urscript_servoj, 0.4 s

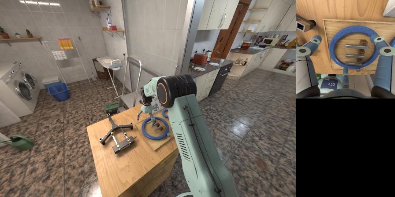R joints 5 38 85 1 53 102, 560 -45 104, -1 1 -100, -29 -96 0, 131, tips 0 -73 147, 64 37 147, -64 37 147. Torso joints 305. Base. Camera 50 174 713, 74 -33 -59, -41 -91 0
servoj([0.0814, 0.6593, 1.4778, 0.0158, 0.9203, 1.7751])
rq_move(19)
set_thumb([0.000, -0.073, 0.147])
set_index([0.064, 0.037, 0.147])
set_middle([-0.064, 0.037, 0.147])
set_torso([0.305])
set_base([0.000, 0.000, 0.0000])

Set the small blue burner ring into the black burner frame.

servoj([0.2577, 0.7555, 1.2967, 0.0305, 1.0008, 1.5930])
rq_move(10)
set_thumb([0.000, -0.076, 0.146])
set_index([0.066, 0.038, 0.146])
set_middle([-0.066, 0.038, 0.146])
